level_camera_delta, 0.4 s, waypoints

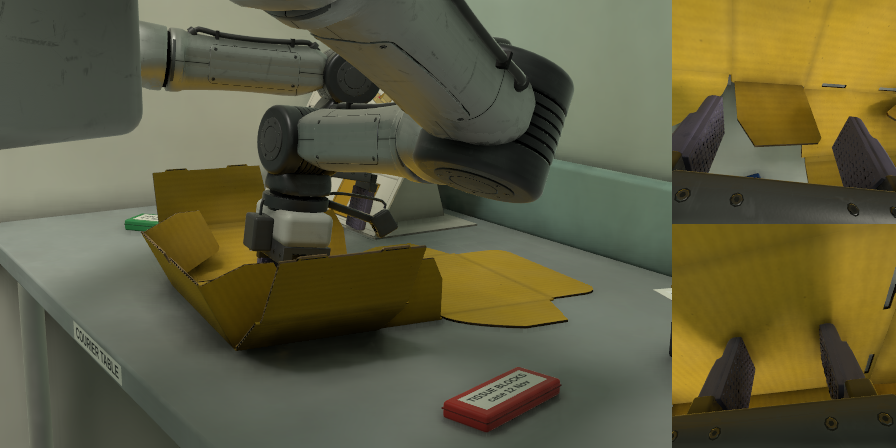R -55 319 1004, -12 99 -5, 40 0 -92, 57. L -20 265 1198, -19 98 -9, -89 -21 -40, 94. Base. Camera 336, 0 23 97, 100 0 0

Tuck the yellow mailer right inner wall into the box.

R500509499499500500501 L474488488500500500500 B500500500
